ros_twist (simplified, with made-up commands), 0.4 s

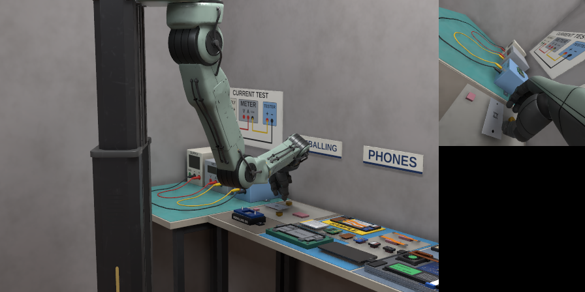R 349 582 57, 10 25 -96, -36 91 20, 30, tips 20 31 149, 31 80 150, 8 80 150, -13 48 80. Base. Camera 185 -1596 578, -3 99 -16, 100 3 -1

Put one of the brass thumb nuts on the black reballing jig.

twist: {linear: {x: 0.063, y: 0.081, z: -0.028}, angular: {x: -0.35, y: 0.20, z: -0.12}}
gripper: {position: 0.030}
thumb: {thumb_x: -0.002, thumb_y: 0.001, thumb_z: 0.000}
index: {index_x: 0.000, index_y: 0.000, index_z: 0.000}
middle: {middle_x: 0.000, middle_y: 0.004, middle_z: 0.000}
ring: {ring_x: -0.003, ring_y: 0.000, ring_z: 0.000}
cmd_vel: {linear: {x: 0.000, y: 0.000}, angular: {z: 0.000}}
